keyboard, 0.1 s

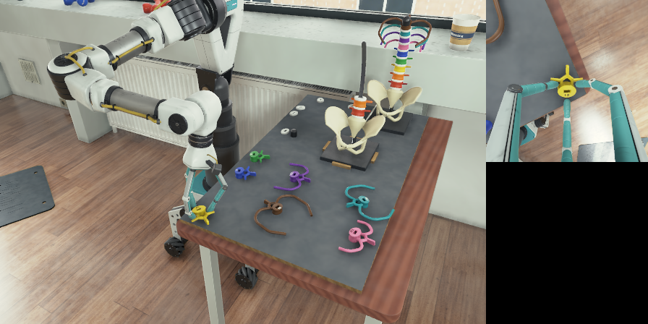R -147 680 796, -12 99 -7, -99 -12 -7, 43, tips 0 -27 199, 24 14 200, -24 14 200. Base. Camera 1451, -2 55 83, 100 4 0

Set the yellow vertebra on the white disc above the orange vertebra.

> x10 thumb 0 3 0 index -3 -1 0 middle 3 -2 0
